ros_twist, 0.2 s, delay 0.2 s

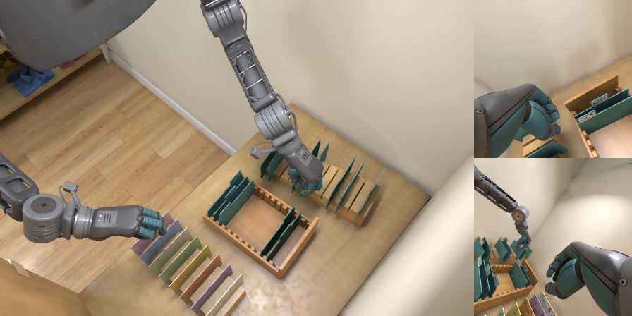R 332 -178 300, 36 35 -86, 61 61 50, 10, tips 15 34 124, 24 59 125, 6 59 126, -10 40 66. L 467 176 164, 3 -4 -100, -98 -17 -2, 9, tips 15 -35 125, 24 -59 126, 6 -59 126, -10 -40 66. Base. Camera 693 -222 1063, -40 33 -86, 71 70 -7

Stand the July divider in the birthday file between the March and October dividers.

right_twist: {linear: {x: 0.000, y: 0.000, z: 0.000}, angular: {x: 0.00, y: 0.00, z: 0.00}}
right_gripper: {position: 0.009}
right_thumb: {thumb_x: 0.000, thumb_y: 0.000, thumb_z: 0.000}
right_index: {index_x: 0.000, index_y: 0.000, index_z: 0.000}
right_middle: {middle_x: 0.000, middle_y: 0.000, middle_z: 0.000}
right_ring: {ring_x: 0.000, ring_y: 0.000, ring_z: 0.000}
left_twist: {linear: {x: -0.059, y: 0.261, z: 0.035}, angular: {x: 0.09, y: -0.07, z: -0.05}}
left_gripper: {position: 0.010}
left_thumb: {thumb_x: 0.000, thumb_y: 0.000, thumb_z: 0.000}
left_index: {index_x: 0.000, index_y: 0.000, index_z: 0.000}
left_middle: {middle_x: 0.000, middle_y: 0.000, middle_z: 0.000}
left_ring: {ring_x: 0.000, ring_y: 0.000, ring_z: 0.000}
cmd_vel: {linear: {x: 0.000, y: 0.000}, angular: {z: 0.00}}
